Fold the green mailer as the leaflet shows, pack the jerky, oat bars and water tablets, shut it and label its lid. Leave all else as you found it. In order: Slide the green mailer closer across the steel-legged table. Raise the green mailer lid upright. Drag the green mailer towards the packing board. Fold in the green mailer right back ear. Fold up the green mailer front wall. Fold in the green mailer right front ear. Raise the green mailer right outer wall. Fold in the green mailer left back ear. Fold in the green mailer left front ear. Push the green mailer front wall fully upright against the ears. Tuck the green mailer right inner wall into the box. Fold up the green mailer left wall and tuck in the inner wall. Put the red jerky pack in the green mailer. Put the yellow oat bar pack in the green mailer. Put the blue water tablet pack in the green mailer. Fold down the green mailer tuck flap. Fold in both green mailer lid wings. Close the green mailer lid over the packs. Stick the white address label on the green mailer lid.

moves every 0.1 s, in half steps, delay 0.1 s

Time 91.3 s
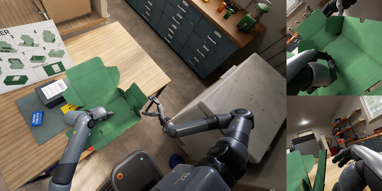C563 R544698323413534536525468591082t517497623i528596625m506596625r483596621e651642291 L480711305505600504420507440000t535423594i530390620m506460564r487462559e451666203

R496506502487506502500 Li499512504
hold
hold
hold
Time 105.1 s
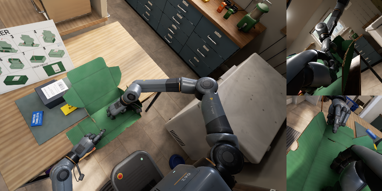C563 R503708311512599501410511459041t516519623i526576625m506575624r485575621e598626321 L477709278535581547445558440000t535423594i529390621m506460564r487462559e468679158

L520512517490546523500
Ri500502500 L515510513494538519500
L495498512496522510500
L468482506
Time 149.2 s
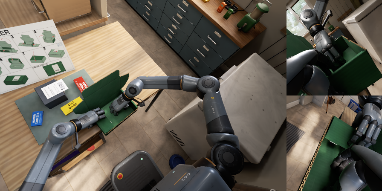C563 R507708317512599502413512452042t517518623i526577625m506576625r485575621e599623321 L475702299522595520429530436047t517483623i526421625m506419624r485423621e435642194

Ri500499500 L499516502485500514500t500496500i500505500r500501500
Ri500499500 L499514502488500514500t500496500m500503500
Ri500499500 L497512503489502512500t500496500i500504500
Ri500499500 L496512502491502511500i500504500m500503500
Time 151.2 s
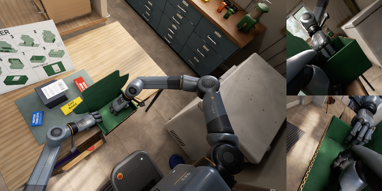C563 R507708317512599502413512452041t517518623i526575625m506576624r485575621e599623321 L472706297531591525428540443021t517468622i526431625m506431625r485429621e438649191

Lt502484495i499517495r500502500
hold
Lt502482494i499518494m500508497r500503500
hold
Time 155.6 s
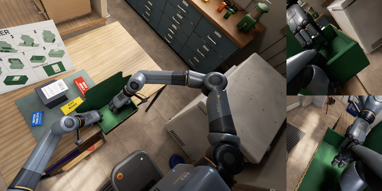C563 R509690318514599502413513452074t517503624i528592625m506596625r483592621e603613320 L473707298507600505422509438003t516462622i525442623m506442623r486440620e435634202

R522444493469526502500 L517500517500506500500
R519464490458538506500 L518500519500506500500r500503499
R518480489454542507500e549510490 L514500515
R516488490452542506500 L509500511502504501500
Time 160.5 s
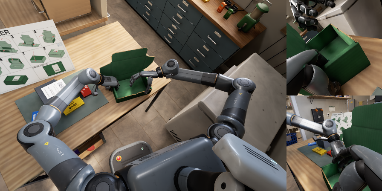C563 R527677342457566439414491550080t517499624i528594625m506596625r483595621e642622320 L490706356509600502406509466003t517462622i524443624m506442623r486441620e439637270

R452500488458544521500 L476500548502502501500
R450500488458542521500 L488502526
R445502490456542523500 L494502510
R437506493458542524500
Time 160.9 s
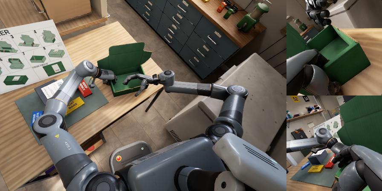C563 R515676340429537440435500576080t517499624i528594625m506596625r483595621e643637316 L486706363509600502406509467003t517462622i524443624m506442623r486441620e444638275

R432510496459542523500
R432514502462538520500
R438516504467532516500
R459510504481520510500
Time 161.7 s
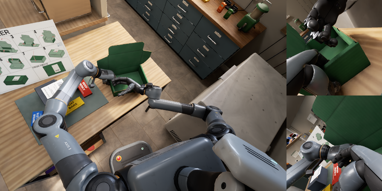C563 R498679340409507458460518590080t517499624i528594625m506596625r483595621e633668303 L486706363508600503406509467003t517462622i524443624m506442623r486442620e444638275

R493508496 L500504500501500498500
R488514495 L500506500501500496500
R491518495 L499508502502500494500
R496522499 L499510502502500494500
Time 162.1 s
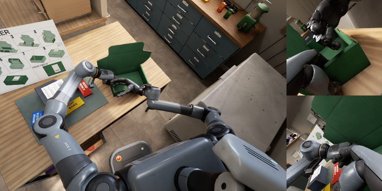C563 R496681339409507458460517590080t517499624i528594625m506596625r483595621e631670302 L486706363511599504406512467003t517462622i524443624m506442623r486441620e444640274

R499522502 L500510500
R500522503 L500510500
R500526503
R502530501 Lt505475489i499513494m500505498
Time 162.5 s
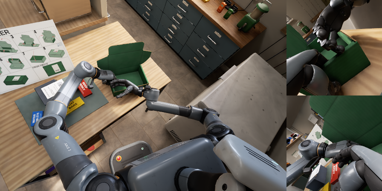C563 R496684339409506458459515590080t517499624i528594625m506596625r483593621e630672301 L486706363513599505406513467003t517462622i524443624m506442623r486441620e444640274

R502530501 Lt502491497i500505498m500502499r500501500
R500530503r500503500 Lt500501500i500499500m500499500r500499500
Lt500502500m500499500r500499500
Rr500505500 Lt500502500i500499500m500498500r500498500
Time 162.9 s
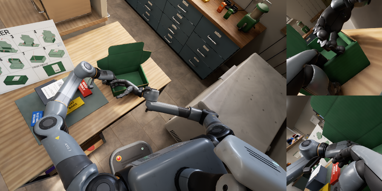C563 R496684339409506458459513590080t517499623i528594625m506596625r483592621e629673300 L486707363512599505406513467007t517464622i525441624m506440623r486440620e444640274

Lt501502500i500498500m500498500r500497500
Rr499506499 Lt501506500i501494500m500494500r499494500
Rr499507499 Lt500509501i501493500m500494501r499494500
Lt500507501m500496501r500496501
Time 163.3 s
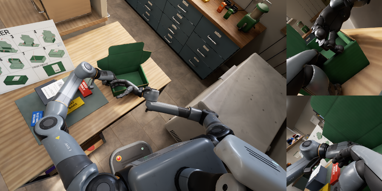C563 R496684339409506458459513590080t517499623i528594625m506596625r483592621e629673300 L486708363512599504406513467018t517470623i525436624m506435623r486435620e444641274

Rr499508499 Lm500498501
hold
Rr499509499
hold
Rr499509499
Lr500499500
Rr499509498 L496504505
Rr499510498 L496506507
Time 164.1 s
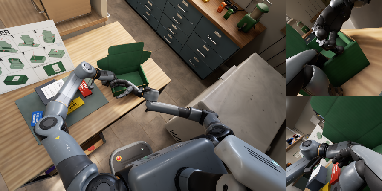C563 R496684339409506458459513590080t517499623i528594625m506596625r483593621e629673300 L486707363512599505406513467024t517474623i525433624m506434624r486433621e444641274

hold
hold
hold
R502508504r499510499 L497500503t500505500i500495500m500494500r500495500
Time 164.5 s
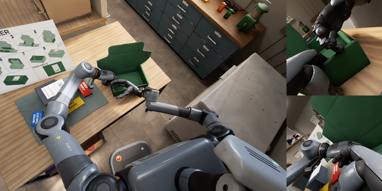C563 R496684339409506458459513590080t517499623i528594625m506596625r483594621e629673300 L486708363512599505406513467024t517474623i525433624m506434624r486432621e445641274

R503490505 L497494503t500511500i501489500m500489500r499490500
R512476513 L499466504t500515500i501485500m500484500r499488500
R530468523 L499432504t500517500i502483500m500483500r499486500
R568470541r500496500 L497408500t500515500i501486500m500485500r499485500
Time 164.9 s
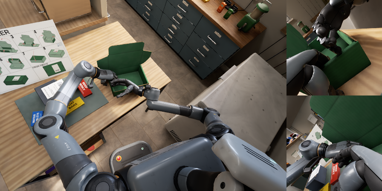C563 R498681341409507458460517590080t517499623i528594625m506596625r482603620e634667303 L486703364513599504406513467048t517485624i527421624m506420625r485422621e442637274

R599480557501500498500t500503500i500497500m500497500r500496501 L492402493i501491500
R594488550508496499500t500509500i499492500m500492500r501490501 L472412483
R572496531518490500500t500512500i499488500m500488500r501487501e536452502 L453432475
R559506520535482499500t500512500i499488500m500488500r501488500e521466503 L446448477
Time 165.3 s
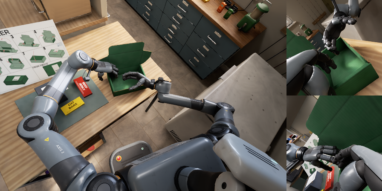C563 R515677350410508458459515590074t517502624i528591625m506592625r483598621e644655305 L483685362512599505406513467072t517497624i528409624m506409625r483409621e437629271

R556514515549474498500t500511500i499488500m500488500r501488500e512472508 L452464482
R551516518554472496500t500511500i499488500m500488500r501488500e501478514 L464474490498498499500
R544514520556472496500t500509500i499488500m500488500r501488500 L473478495499496502500
R540512521556472496500t500509500i500495500m500495500r501488500 L474480496499496502500
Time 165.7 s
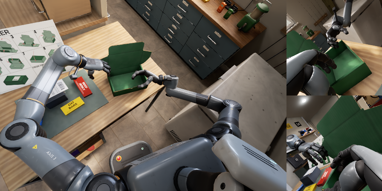C563 R529680355420529448442483580041t517518624i526574625m506575625r484580621e647648307 L472675358513599504407514466073t517498623i528409624m506408625r483409621e432623265

R537510522556472496500t500503500i500496500m500495500r500495500 L474482493499496502500
R538506523555474498500t500503500r500495500 L473482495497494503500
R541504526555474498500t500499500i500499500m500499500r500496500 L476482495497494503500
R544506525558472497500t500506499i500496499m500498499 L478484494499494504500
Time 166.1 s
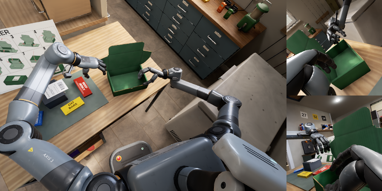C563 R539683360431553450427455552029t517523624i525568625m506569625r485571621e644645311 L466670357511599504408511462073t517498623i528409624m506408625r483409621e431621263

R544510525558472497500t500502500i500499500m500499500 L480486496500494503500
R543512524556474496500t500505499i500497499 L483488498499494502500
R540514521555474495500t500499500i500502500 L486490498499494502500
R540516521555472495500t500499500 L489492498497494503500
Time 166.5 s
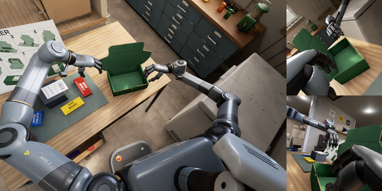C563 R549686366442574465419443512024t517527623i525566624m506568625r486568621e642643314 L462668356509600503410509458073t517498623i528409624m506408625r483409621e429619261

R537516519554472496500 L491494498
R528510514540480497500 L494496498499498502500
R518506507523488498500 L496498499
R509504502511494499500
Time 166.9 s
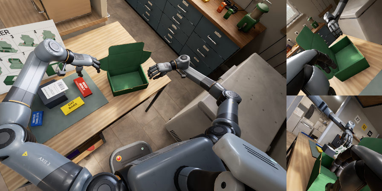C563 R556689370449584483419446479026t517525623i525568624m506568625r486568621e642641315 L460666356507600502411508455073t517498623i528409624m506408625r483409621e429618261

hold
hold
hold
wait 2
L503498497
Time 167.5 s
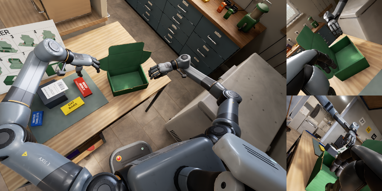C563 R557689371449585484419447476026t517525623i525568624m506568625r486568621e642641315 L460666356507600502411507455073t517498623i528409624m506408625r483409621e429618261

hold
L500498497
hold
hold
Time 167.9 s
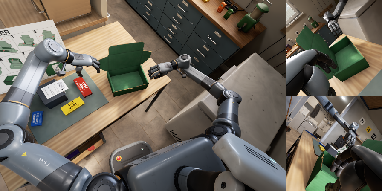C563 R557689371449585484419447476026t517525623i525568624m506568625r486568621e642641315 L460666355507600502411507455073t517498623i528409624m506408625r483409621e429618260

hold
L502500501501498498500
L506496505504498495500
L512492511507498492500
L520490517511498488500e500504500
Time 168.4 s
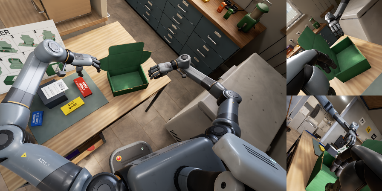C563 R557689371449585484419447476026t517525623i525568624m506568625r486568621e642641315 L462665356510599505412512455073t517498623i528409624m506408625r483409621e429618260

L526486522516494482500e497504495
L528480529520492477500e497510495
L528474535522488474500e497514495
L527472539522484472500e498518490
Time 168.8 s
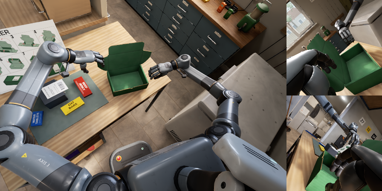C563 R557689371449585484419447476026t517525623i525568624m506568625r486568621e642641315 L468661363525595520418532452073t517498623i528409624m506408625r483409621e428620259

L519468543523478470500e496518486
L510468546523472467500e495520490
L498472548519466466500e496524489
L485480548513462466500e498528487
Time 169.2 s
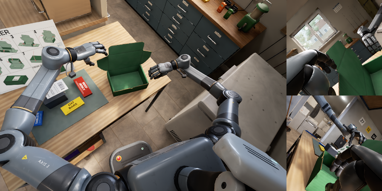C563 R557690371449585484419447476026t517525623i525568624m506568625r486568621e642641315 L471653374541582541439557445073t517498623i528409624m506408625r483409621e428624257

L471492546508456467500e498528485
L456512541501450469500e496528483
L445536532491448471500e497530479
L442564518478448473500e497528479
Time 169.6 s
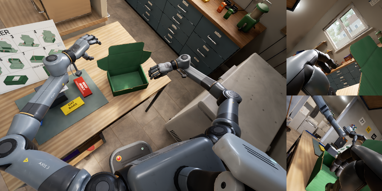C563 R557689371449585484419447476026t517525623i525568624m506568625r486568621e642641315 L462655384541572556478568430073t517498623i528409624m506408625r483409621e427630254

L446590501467450477500e497528479
L455614482456456480500e498530477
L458618469453464490500e500528482
L459594467458478511500e502522491
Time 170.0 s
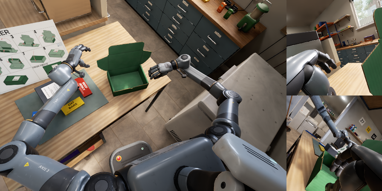C563 R557689371449585484419447476026t517525623i525568624m506568625r486568621e642641315 L451678381535582545513544411073t517498623i528409624m506408625r483409621e427636249

L456554477469494529500e503512500
L462528480474510536500e503506505
L472518478475518534500e505506507
R500498500 L482516471475524529500e505504507
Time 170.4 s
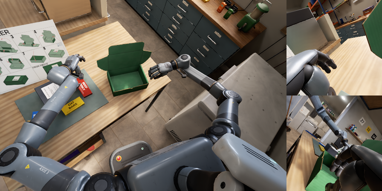C563 R557689371449585484419447476026t517525623i525568624m506568625r486568621e642641315 L443687376518594528504528404073t517498623i528409624m506408625r483409621e427638249

L489514467476530524500e503504505
L499512465479536518500e503504505
L509506463481542515500e503504505
L513498464484544512500e503502505
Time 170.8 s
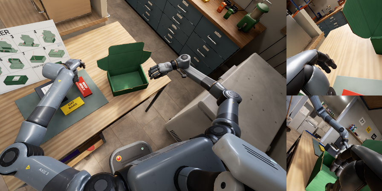C563 R557689371449585484419447476026t517525623i525568624m506568625r486568621e642641315 L441691367506599509477510403073t517498623i528409624m506408625r483409621e428639251

L512492465489544509500e502500504
L510486467492544506500e502500504
L508484470493542505500e503502505
L510482474497540503500e503502505
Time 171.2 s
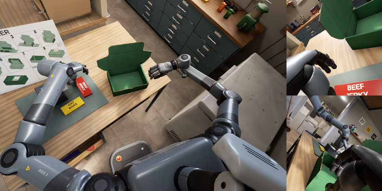C563 R557689371449585484419447476026t517525623i525568624m506568625r486568621e642641315 L444689359501600500446500416073t517498623i528409624m506408625r483409621e429639251

L510482477499536502500e502500504
L508484478500532500500e502500504
L507486482500528500500e502500504
L506488487501522498500e502500504
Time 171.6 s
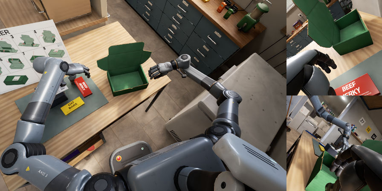C563 R557689371449585484419447476026t517525623i525568624m506568625r486568621e642641315 L446685354500600499426499433073t517498623i528409624m506408625r483409621e429640252

L505490491501516498500
L502494494500508500500
L500498497500504500500
L500498500
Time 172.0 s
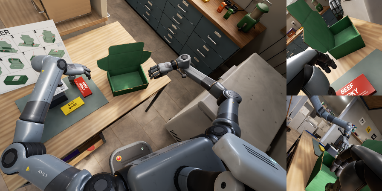C563 R557689371449585484419447476026t517525623i525568624m506568625r486568621e642641315 L446683352500600500419500441073t517498623i528409624m506408625r483409621e429639252

hold
hold
L500506500
L497536500
L497568500
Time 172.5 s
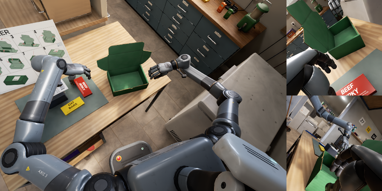C563 R557689371449585484419447476026t517525623i525568624m506568625r486568621e642641315 L446685353500600500419500442073t517498623i528409624m506408625r483409621e430641252

L497584500
L496586502500502500500
L500568500
L501546498
